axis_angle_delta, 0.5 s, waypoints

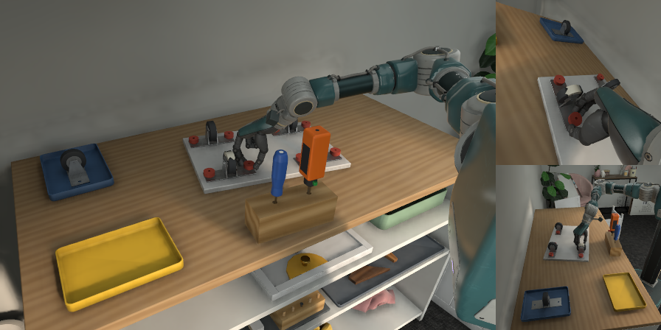R 523 -329 41, 1 10 -100, 99 -10 0, 25, tips 18 28 124, 24 67 125, 6 67 125, -9 40 60, -21 40 54. Base. Camera 232 443 557, 30 -79 -54, -93 -37 3

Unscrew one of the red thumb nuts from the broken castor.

position: 0.0 0.0 -0.1; rotation: 0.03 0.00 -1.00 7.8; gripper: 3.1; thumb: -0.1 -0.4 0.0; index: -0.1 0.3 0.0; middle: 0.0 0.2 0.0; ring: 0.0 0.0 0.0; little: 0.0 0.0 0.1
base: 0.0 0.0 0.0
